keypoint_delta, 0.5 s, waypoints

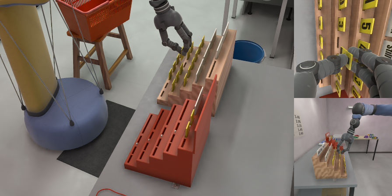R 94 902 1222, 36 92 -13, 86 -38 -32, 0, tips 0 -1 173, 15 19 180, -15 18 180. Base. Camera 1054, -3 69 72, 100 4 0

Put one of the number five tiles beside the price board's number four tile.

R471448309499501499506497496t500509496i500492497m500488496 B500500500
